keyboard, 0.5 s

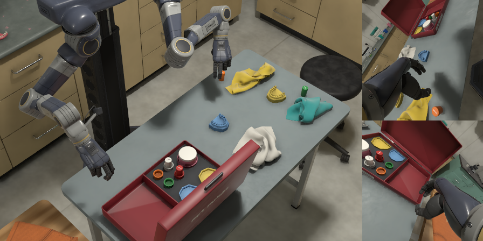R -265 1381 1016, 1 100 0, 74 0 -67, 38, tips 15 20 124, 24 74 125, 6 73 125, -10 40 66, -22 39 60. L 152 1427 1571, 0 100 -1, -5 1 100, 49, tips 15 -15 124, 24 -78 126, 7 -79 126, -10 -40 66, -21 -39 59. Base. Camera 2353, 0 74 67, 100 0 0

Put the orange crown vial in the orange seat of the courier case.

R> r1 L> d30 f41 w68
